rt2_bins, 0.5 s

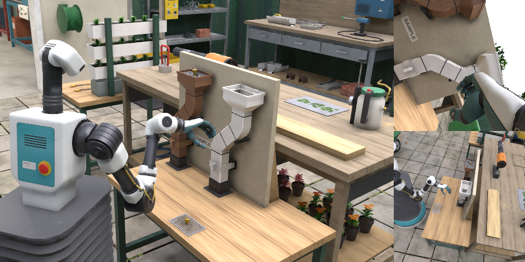R 507 -398 347, 19 -66 -73, 88 -22 43, 46, tips 15 16 124, 21 77 126, 4 77 125, -13 78 121, -28 80 109. Base. Camera -1127 -867 1059, 89 28 -37, 31 -95 2

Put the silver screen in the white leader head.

0 90 141 41 135 144 166 132 128 128 128 128 128 128 128 128 128 128 128 128 128 128 128 128 128 128
